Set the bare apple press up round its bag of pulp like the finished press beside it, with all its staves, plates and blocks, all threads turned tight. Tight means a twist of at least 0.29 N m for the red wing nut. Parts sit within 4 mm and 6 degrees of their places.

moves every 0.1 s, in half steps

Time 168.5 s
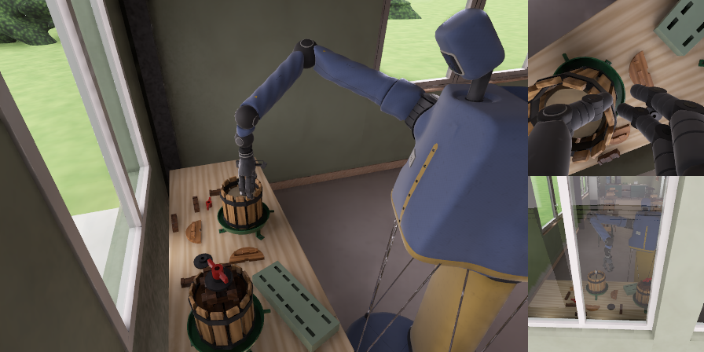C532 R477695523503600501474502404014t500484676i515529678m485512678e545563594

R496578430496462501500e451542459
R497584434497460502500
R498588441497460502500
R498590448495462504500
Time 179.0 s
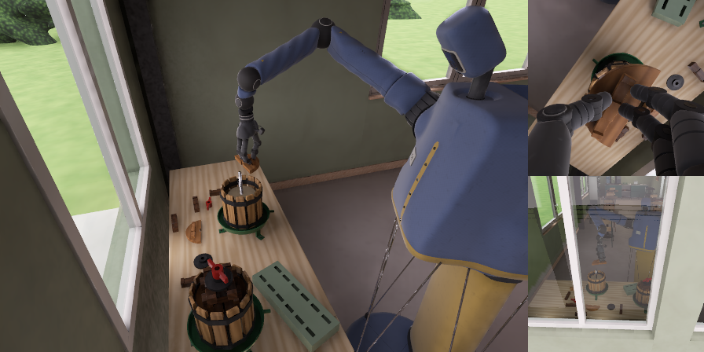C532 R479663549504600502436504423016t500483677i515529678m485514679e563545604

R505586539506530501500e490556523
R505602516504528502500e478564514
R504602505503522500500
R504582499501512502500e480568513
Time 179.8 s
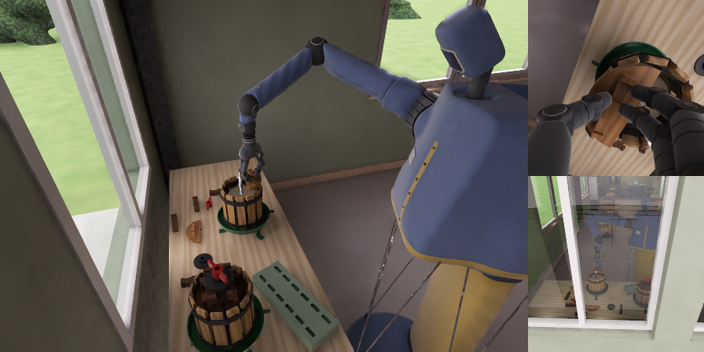C532 R479692556504600504421505439016t500483677i515529678m485514679e559563609

hold
hold
hold
R490506493503500500500
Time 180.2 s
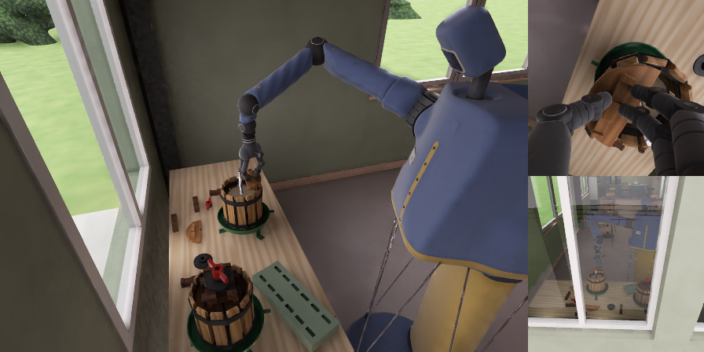C532 R479691555504600504421505439016t500483677i515529678m485514679e559563609

R477514487504500502500
R477522487
R487524493
R498526497
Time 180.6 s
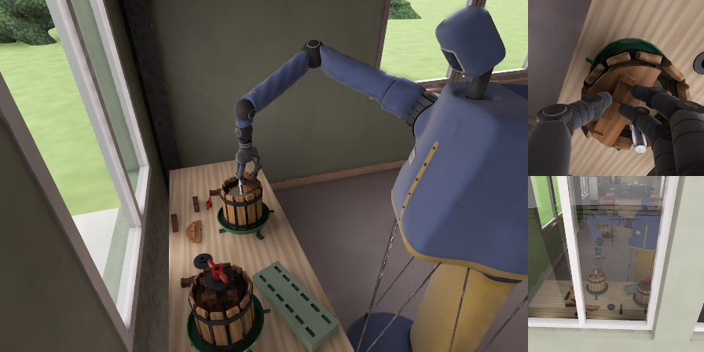C532 R475696554503600505421506439016t500483677i515529678m485514679e554566606

R502524499
R502520499
R500518497
R499514496
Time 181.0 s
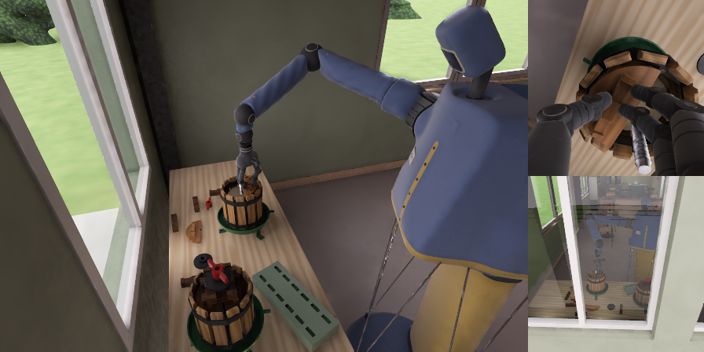C532 R475702554503600505421506439016t500483677i515529678m485514679e553569606

R499510496e495504496
R500508497500498503500
R503508498499498506500
R507514500496500508500
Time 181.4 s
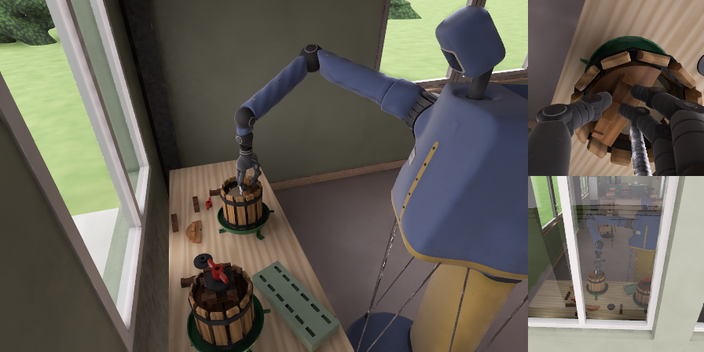C532 R475704554502600505422504438016t500483677i515529678m485514679e553570606

R508518501496500511500
R507518502495500509500t500502500m500498499
R504512499496500508500t500503499m500496498
R503504498t500504499i500499501m500494497
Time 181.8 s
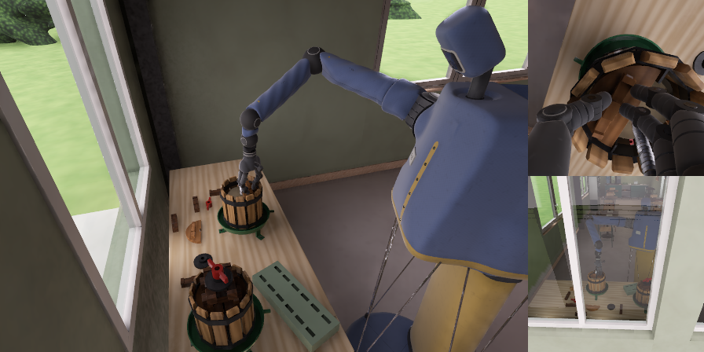C532 R475708554495600501421497438017t500482677i515529678m485515679e557574611

Rt500506498i500498501m500491496
Rt500507497m500488495
Rt500508496m500486494
Rt500498498i500506500m500500497
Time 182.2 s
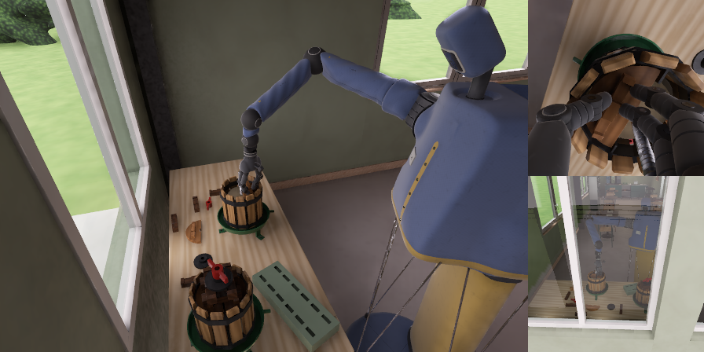C532 R475709554495600501421497438017t500483677i515529679m485515678e558574611

Rt500493498i500512500m500509498
Rt500488499i500513500
Rt500488501m500512501
Rt500498502i500501500m500505502
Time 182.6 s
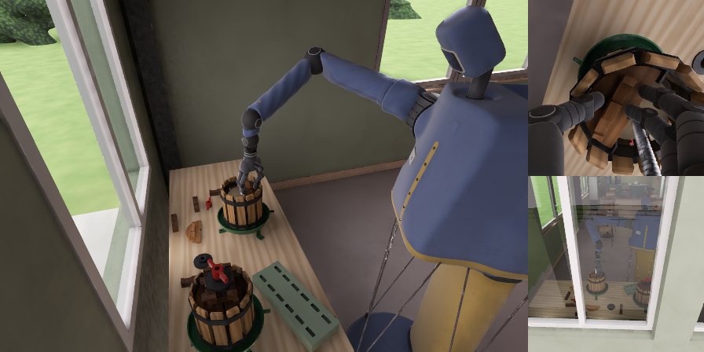C532 R475709554495600501422497438039t500471676i515541679m485525677e558574611

R502498499t500505502i500496500m500501502
Rt500511502m500498501
Rt500513501i500496500
Rt500512500
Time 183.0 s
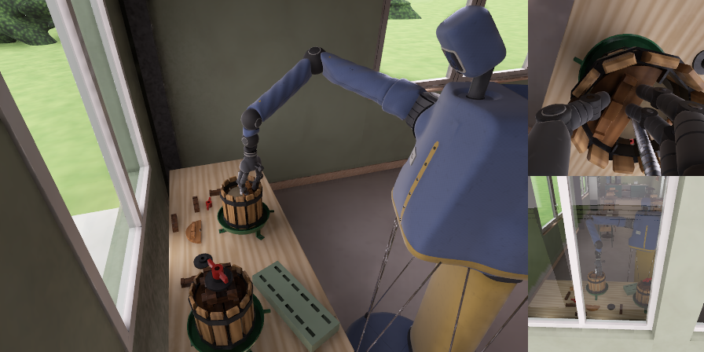C532 R476708554495600501421497438026t500482678i515537679m485525678e558574611

Rt500507498m500499500
Rt500499497
Rt500492496
Rt500491496
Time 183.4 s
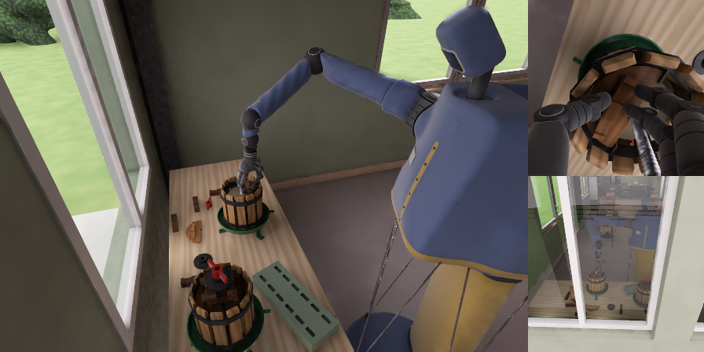C532 R475709554495600501422497438027t500480675i515535679m485524678e558574611

R502494496t500488498
R502476496t500496502i500501500
R500450497t500501503i500501499
R502418499t500505503e517460502
